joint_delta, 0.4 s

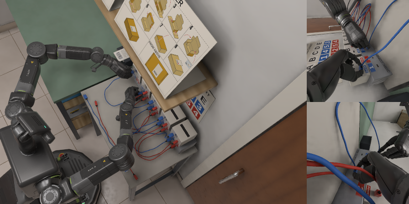R joints 110 2 -122 73 27 -16 26, 671 130 45, 81 4 -58, -3 100 2, 4, tips 16 33 124, 16 60 125, 7 45 63, -10 43 56, -21 42 51. L joints 109 56 -103 86 127 -27 -100, 673 244 127, 80 -3 -60, 2 100 -3, 3, tips 18 -35 124, 23 -61 125, 6 -45 63, -10 -43 56, -22 -41 51. Torso joints 180. Base. Camera 269 -489 1544, 27 32 -91, 86 -50 8

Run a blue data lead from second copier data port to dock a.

R499490482459517531495496t502527489i505474488m500500500r500500500l500500500 L484479517462511489479497t499475490i497523490m500499500r500500500l501500501 B500500500
